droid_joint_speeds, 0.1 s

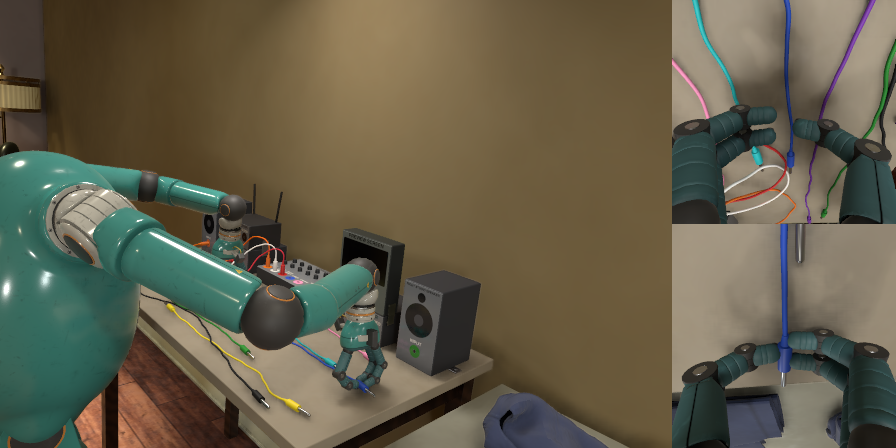R joints 42 69 -35 92 69 -93 28, 447 -444 9, -1 -13 -99, 100 -6 0, 6, tips 0 -11 128, 12 11 129, -12 12 130. L joints 79 43 -70 97 78 -95 65, 451 129 44, 0 14 -99, -100 8 1, 14, tips 0 16 129, 12 -15 131, -12 -15 131. Torso joints 486. Base. Camera -238 -1085 554, 66 72 -22, 75 -65 9

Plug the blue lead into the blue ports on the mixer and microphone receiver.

[-0.17, 0.32, 0.19, 0.07, 0.19, 0.01, -0.10, 1.00, 0.000, 0.000, 0.000, 0.000, 0.000, 0.000, 0.000, 0.000, 0.000, 0.00, 0.00, 0.00, 0.00, 0.00, 0.00, 0.00, 0.89, 0.000, 0.000, 0.000, 0.000, 0.000, 0.000, 0.000, 0.000, 0.000, 0.000, 0.000, 0.000, 0.00]
